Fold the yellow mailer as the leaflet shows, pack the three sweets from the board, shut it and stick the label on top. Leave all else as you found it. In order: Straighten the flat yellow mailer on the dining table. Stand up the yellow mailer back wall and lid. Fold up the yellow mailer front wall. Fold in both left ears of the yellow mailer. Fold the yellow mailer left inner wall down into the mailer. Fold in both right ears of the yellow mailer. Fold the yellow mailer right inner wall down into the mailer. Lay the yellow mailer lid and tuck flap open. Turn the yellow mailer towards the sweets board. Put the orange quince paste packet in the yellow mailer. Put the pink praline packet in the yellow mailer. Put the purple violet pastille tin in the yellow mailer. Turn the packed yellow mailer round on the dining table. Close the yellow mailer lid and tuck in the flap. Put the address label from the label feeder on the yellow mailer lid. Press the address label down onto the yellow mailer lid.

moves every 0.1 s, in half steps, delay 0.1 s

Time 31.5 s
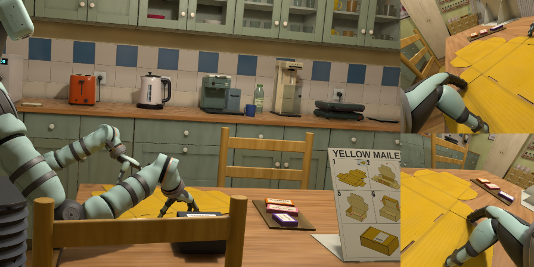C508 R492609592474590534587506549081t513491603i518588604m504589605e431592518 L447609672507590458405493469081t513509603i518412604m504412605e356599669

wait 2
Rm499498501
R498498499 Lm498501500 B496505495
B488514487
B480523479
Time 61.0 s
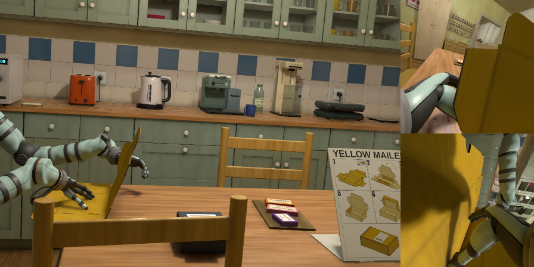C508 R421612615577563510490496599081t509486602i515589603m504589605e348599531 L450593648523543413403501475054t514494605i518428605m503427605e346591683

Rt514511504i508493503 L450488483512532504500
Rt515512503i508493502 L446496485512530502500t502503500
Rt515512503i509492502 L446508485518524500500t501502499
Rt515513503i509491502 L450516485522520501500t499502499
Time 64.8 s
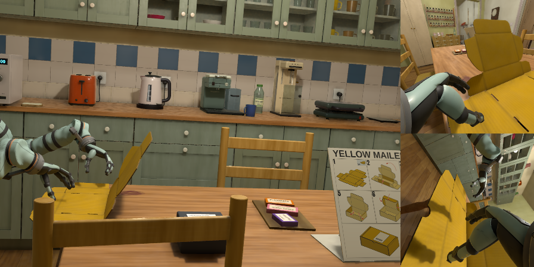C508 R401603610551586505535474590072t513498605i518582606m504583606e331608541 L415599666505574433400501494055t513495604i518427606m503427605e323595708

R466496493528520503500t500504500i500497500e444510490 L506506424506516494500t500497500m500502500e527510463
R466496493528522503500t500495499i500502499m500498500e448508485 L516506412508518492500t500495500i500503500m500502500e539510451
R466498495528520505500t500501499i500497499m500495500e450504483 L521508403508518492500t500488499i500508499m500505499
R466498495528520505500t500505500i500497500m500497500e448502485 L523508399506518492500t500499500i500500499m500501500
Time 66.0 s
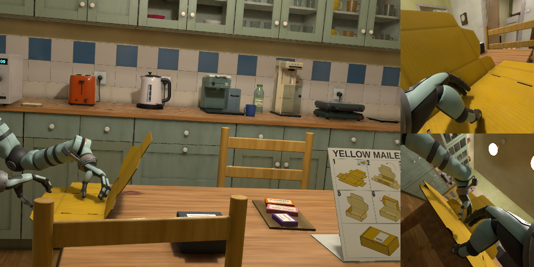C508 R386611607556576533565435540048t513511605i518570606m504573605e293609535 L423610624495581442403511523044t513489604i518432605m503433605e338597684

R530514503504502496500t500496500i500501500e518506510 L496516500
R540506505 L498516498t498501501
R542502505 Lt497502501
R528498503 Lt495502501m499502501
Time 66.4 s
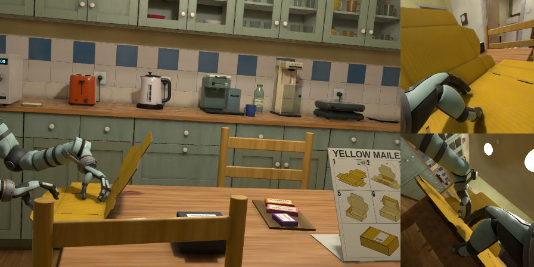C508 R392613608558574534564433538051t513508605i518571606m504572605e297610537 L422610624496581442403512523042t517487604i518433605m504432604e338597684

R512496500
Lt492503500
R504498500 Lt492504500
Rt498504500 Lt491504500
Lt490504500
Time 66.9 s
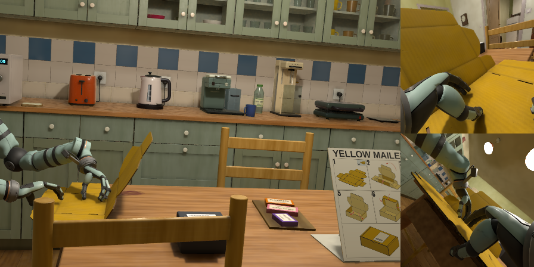C508 R395613608558574534564433538055t514504604i518571606m504572605e300610538 L423610624496581442403512523042t517487604i518433605m504432605e338597684

R504494500500500502500i500501500 Lt489505500
R506480502496504512500e526502503 L498518498m499502502
R508468504489508522500t498502500i500502500m499501500e550504509 L498522498t488505500
R512466504485508528500t498503500i500502500e563504520 Lt487505499
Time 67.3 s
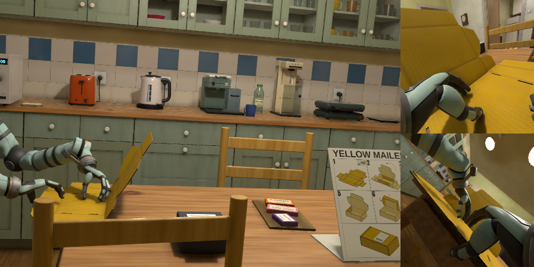C508 R395611608554578530569438538056t513504604i518572606m504572605e302611538 L423610624496581441403512523042t516487605i518433605m504433605e338597684

R516468504483508530500t498502501i500503500m500503500e571504534
R520470507483508532500t499502501i500503500m500503500e575500544 Lt486505498
R520476507485508534500t500502501i500503500m500503500e575494552 Lt485505498
R520480507485508534500t501501501i500503500m500503500e570490558
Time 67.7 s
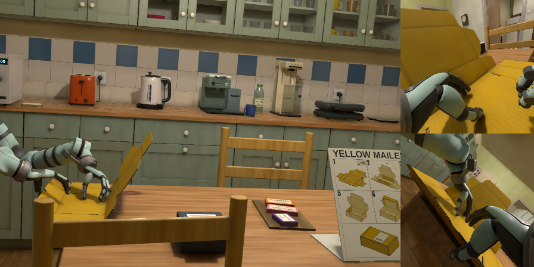C508 R398606609537591518583459539062t511501604i518575606m503575605e317611544 L423610624497581441403512522042t516488604i518433605m504433605e338597684

R522484507483506534500t501500501i500504500m500504500e568486560 Lt484505499
R522488507483506534500t502499501i500504500m500504500e564480558 Lt483505499
R522494505485506536500t502500501i500504500m500504500e561478554 Lm499500501
R522496505485504536500t502500501i500504500m500504500e557476552 Lt483505499
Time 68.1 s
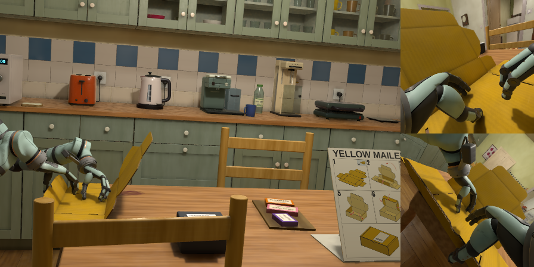C508 R402604609513599506592486537071t511496604i518580606m503579605e331608555 L423610624497581441403512522042t515488604i518433605m504434605e338597684

R522496505485504534500t502500501i500504500m500504500e553472551 Lt482505499
R518498504487504532500t502500500i500504500m500504500e547470547 Lt482506498m499500501
R514498504487502532500t503500500i500503499m500504500e541470543 Lt481506498
R512498504487500532500t502500500i500503499m500504500e537470541 Lt481506497
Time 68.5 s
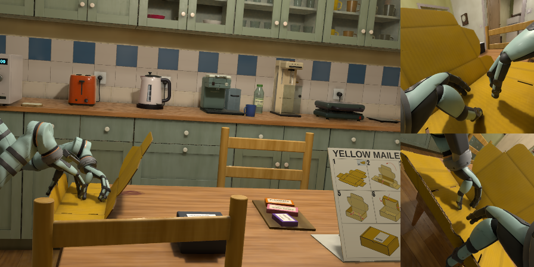C508 R405604610488599496593513535081t512491603i518585605m503584605e342602565 L423610624496581441403512523042t515487605i518433605m503433606e338597684

R510500504487500530500t503500500i500503499m500505500e533472537
R508504502489500526500t502500500i500503499e527476525 Lt480507497
R506510502491500520500t500501500e522482511
R502516500e514494488 Lt479507497
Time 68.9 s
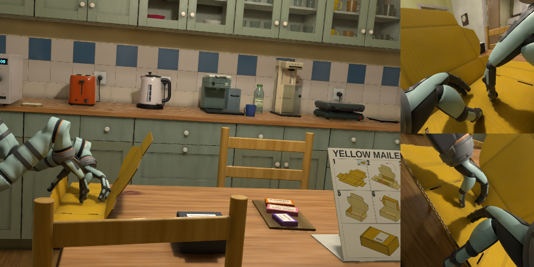C508 R406605610468594488588534533081t515487602i518588604m503589605e349597573 L423610624496581441403512523042t515488604i518433605m503433605e338597684

R500520498t498506502i500498501m500498500e511504472 Lm499499501
R500522498t498507502m501497500e509504472 Lt479507497
R504522500498500504500t498509503i500496501m500496501e509502476
R504522500m500495501e511500480 Lt479508496
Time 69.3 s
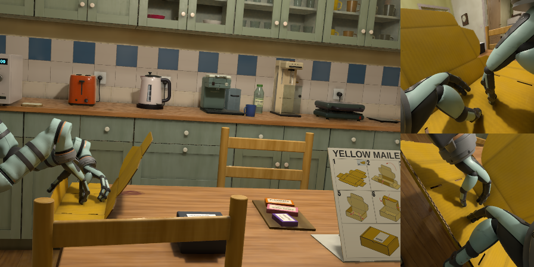C508 R406606610467594488588535533081t513486602i518587605m503588604e352596569 L422610624496581441403512522042t514487604i518433605m503432606e338597684

R504522498t499511503m501496502e508502482
Rt500509503i500497501m501495502e504502488 Lt479509496m500501500
R502522498t501517504i499490502m501492501 Lt488507500
R500522498t501523504i499485502m500490501 Lt497498501i500504500m501503499
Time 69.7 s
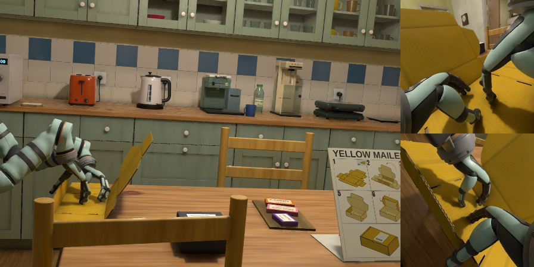C508 R407607611468594488588534533081t512490603i518584606m503585604e354595566 L422610624496581441403512522042t512487603i518433605m503432606e338597684

Rt501515503i499490502m500494501 Lt500491500i500508500m500505499
Ri500490500m500496500 Lt500488499i500510499m500506499
Rt500499500i500492500m500499500 Lt498490499i500505499m499505499
Rt500497500i500494500 Lt497497500i500498500m498504500
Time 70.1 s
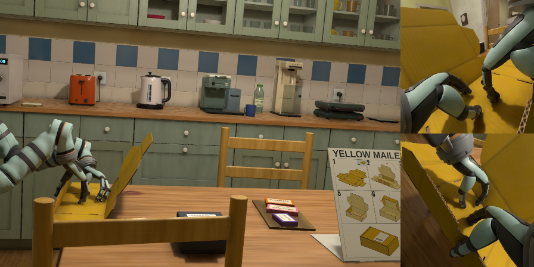C508 R407607611469594489588533533063t513503606i517582605m503576605e354595565 L423610624496581441404512523029t517479603i518442604m505433604e338597684

R494520494t500496499i500496501m500503500 Lt496503501i500495501m498502501
R492520494t500496499i500499501m500506500e500502492 Lt496506501i500494501
R492522494t500490498i500504500m500513500e504502484 Lt496507501m498501501
R492522494t500491498e502502488 L498514498i500497500
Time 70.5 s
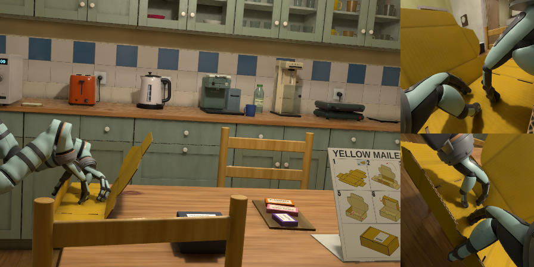C508 R407607611469594489588533533073t513497605i517585605m503580605e355595564 L423610624497581441404513523031t517478603i518437605m505433604e337598684

R494522494t500492498i501504499m500509500e498502494 L498496500t496508501
Rt500496499i501504499m500509500 L496476504500498504500
Rt499498499i501504498m500511500 L494472518498494506500t497506500i500499500m499501500
Ri501505498m500512500 L487480536498490508500t499504500i500498500m500499500
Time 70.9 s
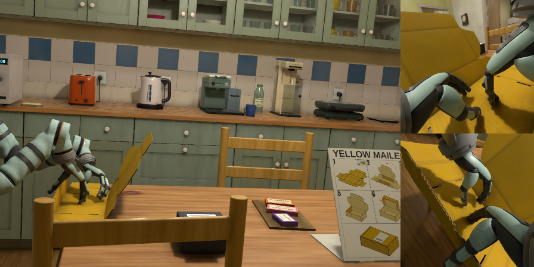C508 R406607610469594489589533533081t514487602i517586605m504583605e355595563 L422607625496581441403511522038t514485604i518435605m503433605e338597685

Rt498501500m500513499 L480486557500486510500t499507500i500495500m500495500
Rt498502501i501505498m500515500 L476490575500482512500t500503500i500497500m500498500
Rt499503501m499516499 L476492585496480512500t500507500i500494500m500494500
Rt499503501i501506497m499518499 L479494591494478510500t500502500i500498500m500498500
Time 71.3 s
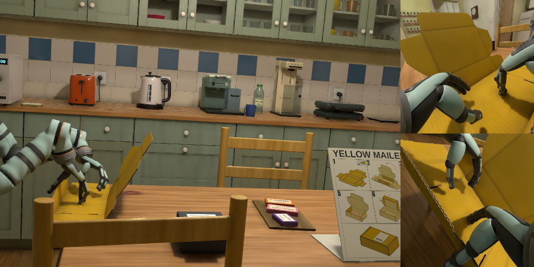C508 R406607610469594488589533533081t513486602i518587605m504583605e355595563 L417604639498580440401504510047t513490604i518431605m503430605e333598693

Rt499504502m499519499 L483500598488476506500t500506500i500495500m500495500e449506539
Rt499504501m499520498 L489506598484476502500t500502500i500498500m500499500e445510529
Ri500505498m499521498 L496508582486478502500t500504500i500496500m500497500e457506521
Rt500505501i500502499m499522497 L504506560490484502500e476504513
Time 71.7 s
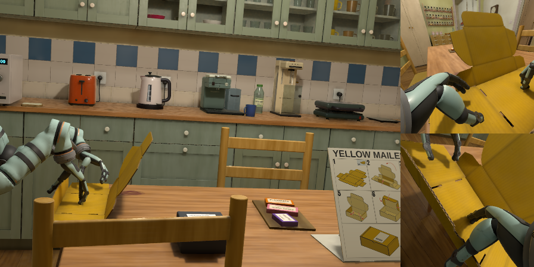C508 R406607610469594488588533533081t512487602i518589604m504584605e355595563 L413604660507574433400501491056t513495604i518426605m503426605e322599702

Rt500506502i499500500m499522496 L523506539494490500500
Rm499523496 L541506521m500499501
Rt501506503 L560504512
Rt502506502i501500500m499524495 L566504506
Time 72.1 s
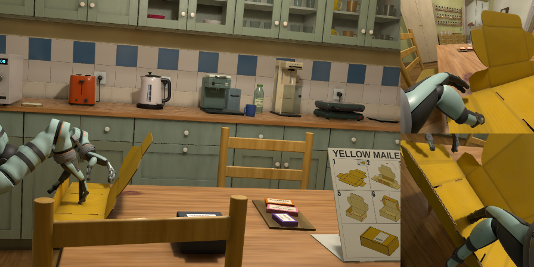C508 R406606610469594488588534533081t511488602i518589604m504584606e355595563 L419605668511571430401500485060t513497604i518424605m503424605e321598703

Rt502505502i501500500 L552504491
Rm499526494 L533504477
Rt501502501i500501500 L517504462
Rt501502500m499527493 L505502456
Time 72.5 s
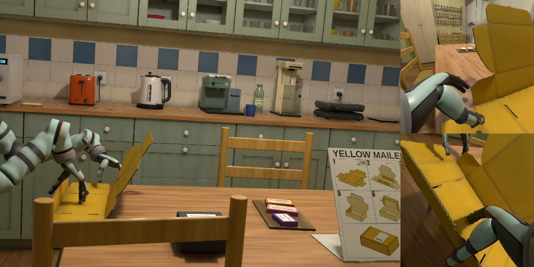C508 R406606610469594488589533533081t513491604i518588605m504584606e355595563 L429606666511571430401500485060t513497604i518424605m503424606e331595700

Rm499528493 L487502464
Rt500502501m499528492 L469502477
Rm499529492 L455494481
Rm499529491 L449488475e460520495
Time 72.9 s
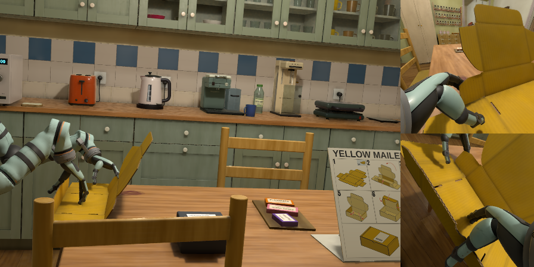C508 R406606610469594488588533533081t513490603i518589604m504585606e355595563 L424606659511571430401501485061t513497604i518424605m503424606e329598698

L455486463i500501500
Rm499530491 L467486449
Rm499530491 L484492440i500503500
Rt500501500 L502496436
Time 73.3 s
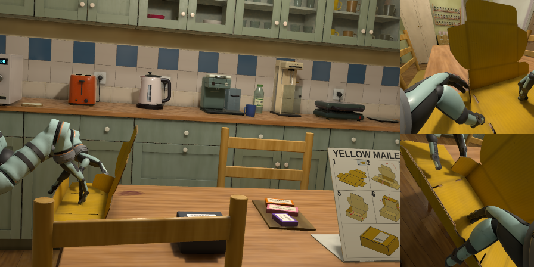C508 R405607610469594488589533533081t513491604i518589604m503585605e355595563 L415603650511571431401501484061t513497604i517422605m503424606e322602696

Rm499531490 L522502441i501503501
L531508453
L510502500
R502524496t499500500 L483496550
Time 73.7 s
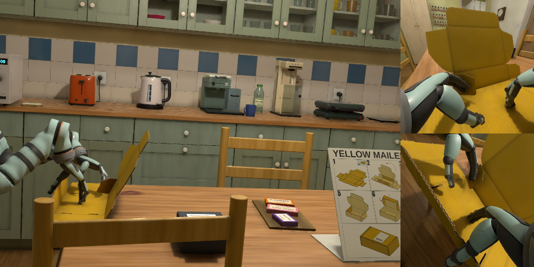C508 R405607610469594488589533533081t513491603i518589604m504585605e355595563 L418603639511571430401500485059t513497604i518426606m503424606e326602688

Rt499500500m499531490 L470496575
L470496583i500499500e459498549
Rm499531490 L474502581
L476508575i500499499
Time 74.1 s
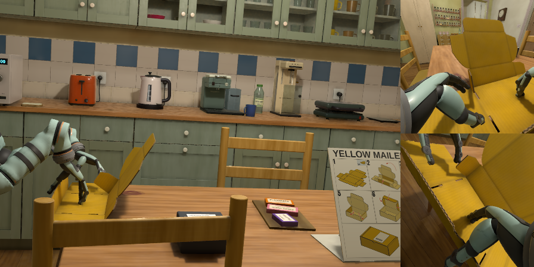C508 R405607610469594488589533532081t513490603i518589604m503586604e355596563 L410602658511571430401501485060t513497604i518425606m503424606e317602700

L475508553
Ri499500500 L471506529
Rt499501500 L458504509
L446504493
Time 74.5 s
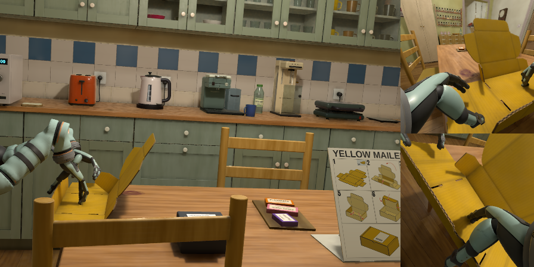C508 R405607610469594488589533532081t513490603i518590604m503586604e355596563 L403603666511571430401501485060t513497604i518425605m503424606e310601705

L454504483e456510491
Rt499502500 L473502475
Rt499502500i500499500 L493502462
Rt499502500 L509502454
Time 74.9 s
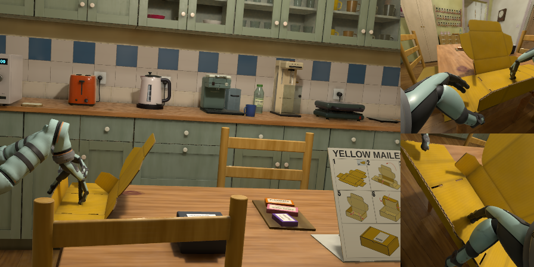C508 R405607610469594488589533532081t513491603i517590604m503586604e355595563 L394604662511571430401501485060t513497604i518425605m503424606e301603704

Rt499502500 L525502465
Rt500503501 L539500481
Rt500503501 L552500491
Rt500504501 L564500494
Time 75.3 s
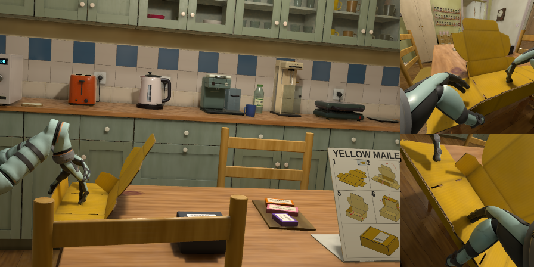C508 R405607610469594488589533532081t513492603i518589604m503586604e355595563 L400604655511571430401500485060t513497604i518425605m503424606e306604700

Rm500530491 L564500484
Rt499502500 L559500468e553498467
L545500453
Rm501525492 L530500441t502498501i499496501
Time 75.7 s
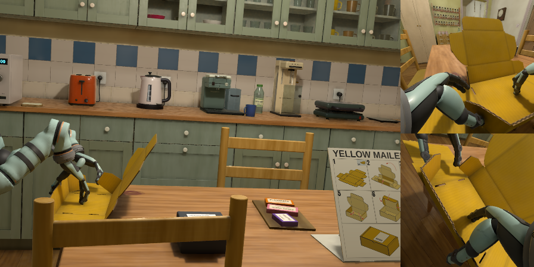C508 R406607610469594488589533532081t513494604i517589604m502592603e355595563 L412603650511571430401500486059t511498604i518428605m503424606e319602696

Rm501521494 L512502434
Rt500501500m502519495 L498502438i499493500
Rm502517496 L493502462t503499500
Rm502516497 L498500494t502500500i500497500
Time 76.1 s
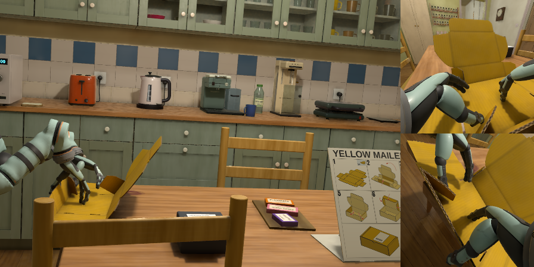C508 R406607610470595488589532532081t513494603i517589604m502594602e355595562 L414603638511571430401500485059t512496605i517423606m503424606e323604688

Rm502515497 L499496536494500500500t501501500i500499500
Rm502514498 L492492572490498500500t499504500i500499500m500497500
Rm502513499 L478494585488496498500t499507500i500498500m500495500e455500545
Rm502512499 L462498583486494498500t499505500i500499500e435506540
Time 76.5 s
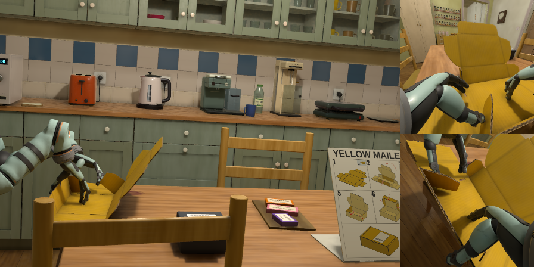C508 R406607610470595488589532532081t514494603i517589604m503594603e355595562 L412602647512567427401500484062t513497605i517421606m503423606e320603693

Rm502511500 L444506578482492498500t499506500i500496500m500495500e413508532
Rm503510500 L432510574478490495500m500496500
L426512572478488493500t500505500i500495500m500495500
Rm503509500 L426514570478488495500t500504499m500496499
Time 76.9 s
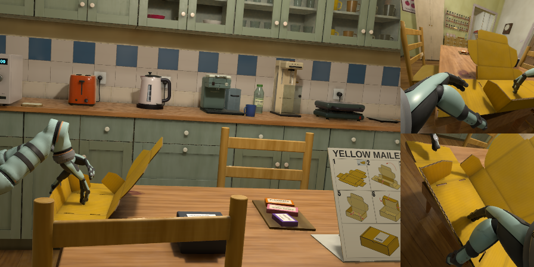C508 R406606610471595488589531532081t514494603i517589604m503593604e355595562 L398603665520555419403501477075t512504605i517417606m503417606e301605700

Rt499501500 L428514568476488495500t500505499i500497500m500495500e398492499
Rm503508500 L434512564478490495500i500498499e412492490
Rt498501500m503507500 L459508539488494498500e448494493
L488504512496498500500
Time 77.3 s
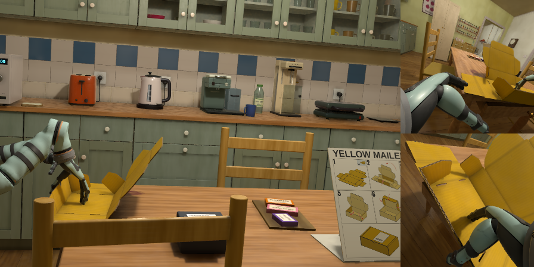C508 R406606610471595488589531532081t514494603i517589604m503593605e355595562 L383605679529541414405501468081t512509604i517415605m503412606e279603700

Rm503506500
Rm503505500
Rt499501501m503505501
Rm503504501
hold
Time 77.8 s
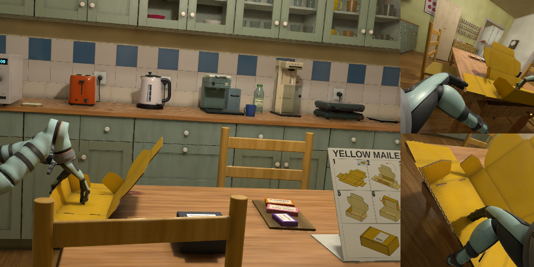C508 R406606610471595488589531532081t513493603i517589604m503593605e355595562 L382605680529541413405501468081t512509604i517416606m503412606e276603700

Rm503503501
Rt500503500 L504500500
Rm503502501 L506502498
hold
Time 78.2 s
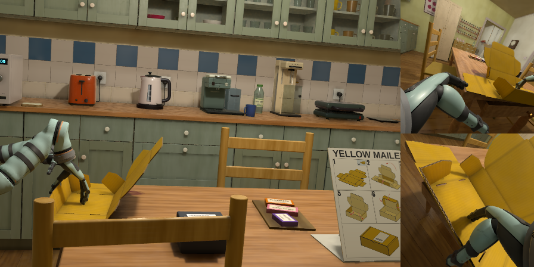C508 R406606610471595488589531532081t513493603i517589604m503593605e355595562 L382605680529541413405501468081t512509604i517416606m503412606e276603700

Rm503501501 L504500498
Rm503501502
Rm503500502
Rm503500503
Rt500501501
Rm503499503
hold
Rm503498503
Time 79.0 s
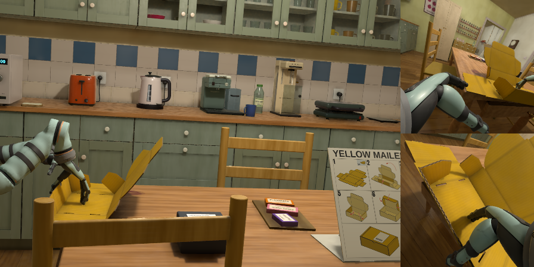C508 R406606610471595488589531532081t513492603i517589604m503592605e355595562 L383606680529541413405501468081t512509604i517416606m503412606e277603700

hold
hold
Rm503497502
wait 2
Rm503496503
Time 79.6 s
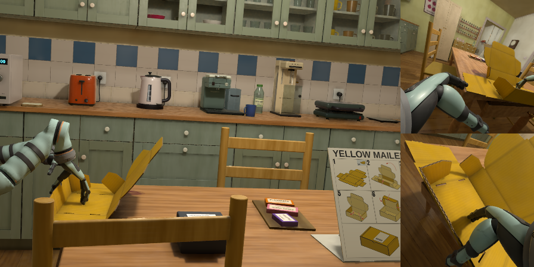C508 R406606610471595488589532532081t513492603i517589604m503591605e355595562 L383606680529541413405500468081t512509604i517416606m503412606e277603700

hold
hold
hold
Rm503495503
Rm503495504
hold
Rt499503500m503494504
hold
hold
Rm503494503
hold
hold
Rm503493503
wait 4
Rt500501501
Rm503493503
Rt500502501
hold
Rm502492502
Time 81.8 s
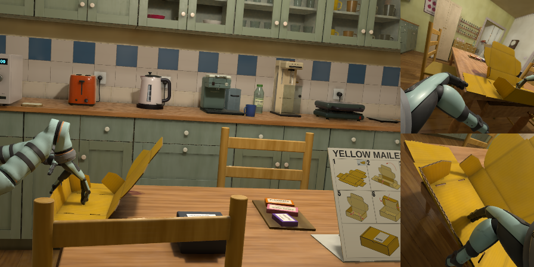C508 R407606610471595488589531532081t513492603i517589604m504591605e356595562 L383606680529541413405500468081t512509604i517416606m503412606e277603700

hold
Rm502492503
hold
hold
hold
Rm502491504
hold
hold
hold
hold
Rm502490504
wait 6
Rm503489504
hold
hold
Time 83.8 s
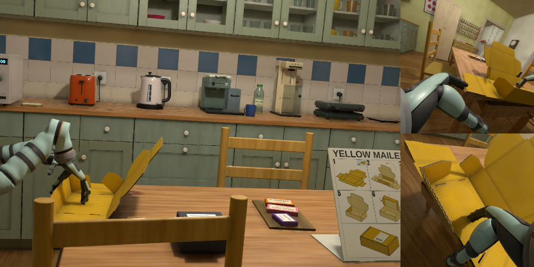C508 R407606610471595488589532532081t513492603i517589604m503590605e356595562 L383606680529541413405500468081t512509604i517416606m503412606e277603700

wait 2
Rm501493503
Rt499503500m501494503
hold
Rm500495503
Rm500496503
hold
Rm500497502 L502498498
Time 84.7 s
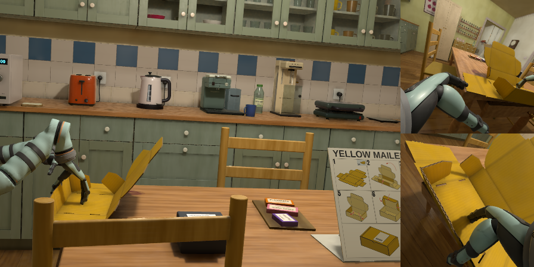C508 R407606611470595488589532533081t513494603i517589604m504587606e356595562 L383606680529541413405500468081t512509604i517416606m503412606e277603700

hold
Rt500501500m500498502
Rm500499502
Rt501501500
Rt501500501m500500503
hold
Rm500501503
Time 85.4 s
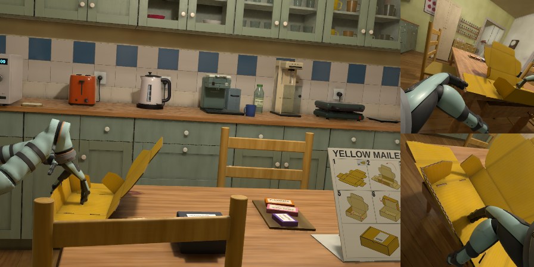C508 R406606611470595488589532533081t513494603i517589604m504587605e356595562 L383606680529541413405500468081t512509604i517416606m503412606e277603700

hold
Rm500501502
Rm500502502
Rt500502500
Rm500503501
Rt500502500
Rt500502500
Rm500504501
hold
hold
Rm500505501
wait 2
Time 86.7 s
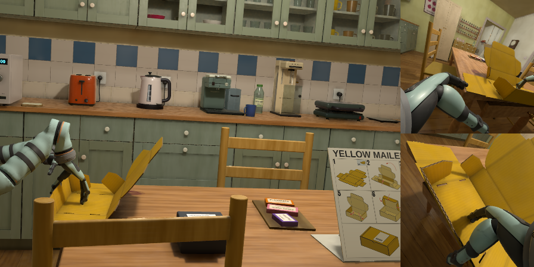C508 R406606611470595488589532533081t513494603i517589604m504588605e355595562 L383606680529541413405501468081t512509604i517416606m503412606e277603700

Rm499506502
hold
hold
hold
Rm500507501
hold
hold
Rm500508500
hold
hold
Rm500508500
hold
Rm500509500
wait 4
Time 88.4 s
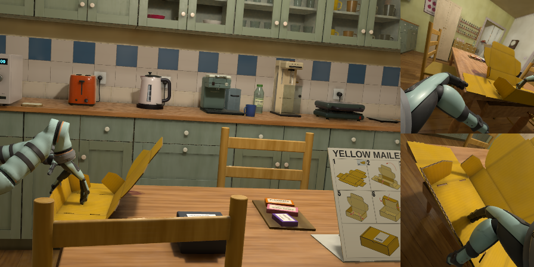C508 R406606610470595488589532533081t513494603i517589604m504589605e355595562 L383605680529541413405501468081t512509604i517416606m503412606e277603700

hold
Rm500510499
hold
hold
hold
Rm500510500
hold
hold
Rm500511500
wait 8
Rm499512499 L534496489514504506500
L567492482528506511500
L577492480532506513500
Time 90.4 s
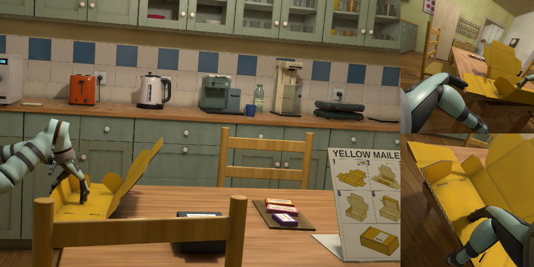C508 R406606610470595488589532533081t513494603i517589604m503590605e355595562 L385605679527545415405500469081t512509604i517416606m503412606e281603702

L577490478534508513500e601488527
L577490478534508513500e606484519
Rm500512499 L577490480534506513500e606478515
L577490478534506511500e606472509
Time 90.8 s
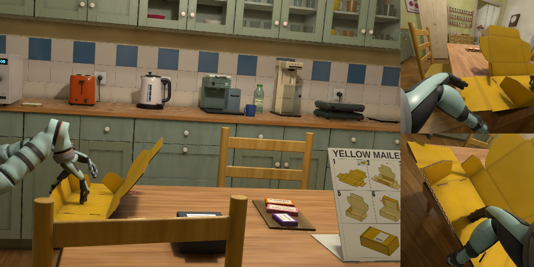C508 R406606611470595488589532533081t513494603i517589604m503589605e355595562 L402604675517567427403498475081t512509604i517416606m503412606e303600708

L577490478534508511500e604466501
L575492478534508511500e602462491
Rm500513499 L569494480532506511500e592462485
L552504485524504509500
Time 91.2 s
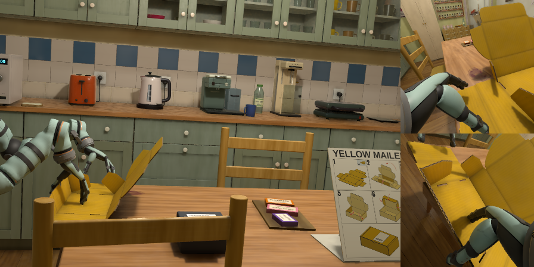C508 R406606611470595488589532533081t513494603i517589604m503589605e355595562 L418603671507584446402495480081t512509604i517416606m503412606e326593709

L532516489516504504500
L514528494
L500534496
Rm500514498 L490524498
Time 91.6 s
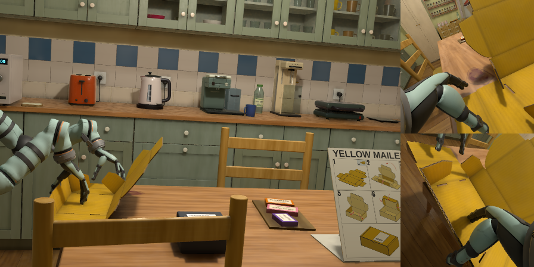C508 R406606610470595488589532533081t514494603i517589604m504589606e355595562 L425607669502590457402493482081t512509604i517416606m503412606e335589705

L484510498
R496526494498496514500 L482504498500496502500m500502500
R494526490498494514500e504500486 L480504495500494502500
R494526490496492512500m500514498e509498478 L480504495500492502500m499504500
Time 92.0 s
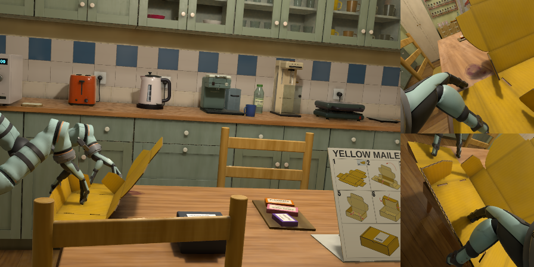C508 R406606610470595488588532534081t514494603i517589604m503590605e355595562 L422609669503590457402494481081t512509604i517416606m504409605e332592706

R494528490496492512500e507498480 L480504495500492502500m499504500
R492526488496492514500e504498482 L482502496500494502500m498506501
R492526488496492514500m500511499e505498480 L480502497500492502500m498509502
R492528488496492514500m499509499e505498480 L478502497500492502500m497511502
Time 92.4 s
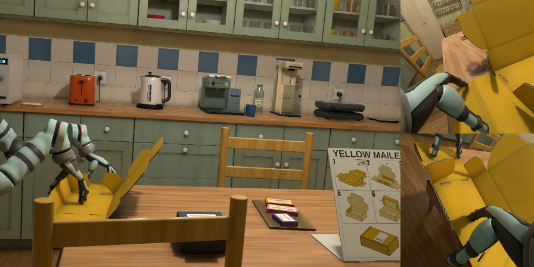C508 R405606609471595486587532538081t514494603i517589604m504593604e357594557 L418610668505590458403494476081t512509604i517416606m505405603e328594706

R492528488496494514500e504498482 L480502497498494502500m497513502
R494528490496496514500t498501500m498508500 L488502498498496502500m497514502
Rm498506500 L496498498m497516502
Rm498506501 L502486498500498504500m498516502
